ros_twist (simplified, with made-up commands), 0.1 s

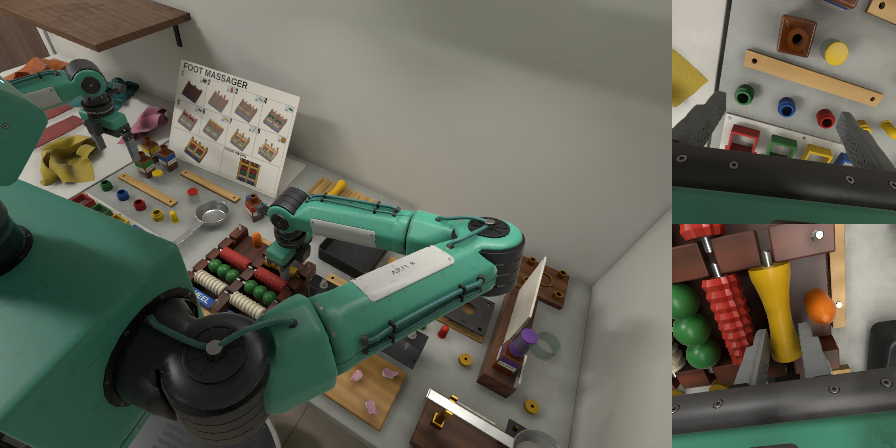R 435 -128 43, 0 4 -100, 99 -14 -1, 29. L 534 457 127, 0 0 -100, 0 -100 0, 110. Base. Camera -32 -397 780, 65 23 -73, 39 -92 6

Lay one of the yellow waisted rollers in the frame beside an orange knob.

right_twist: {linear: {x: -0.002, y: -0.003, z: -0.008}, angular: {x: -0.11, y: 0.01, z: 0.00}}
right_gripper: {position: 0.001}
left_twist: {linear: {x: 0.000, y: 0.000, z: 0.000}, angular: {x: 0.00, y: 0.00, z: 0.00}}
left_gripper: {position: 0.110}
cmd_vel: {linear: {x: 0.000, y: 0.000}, angular: {z: 0.00}}
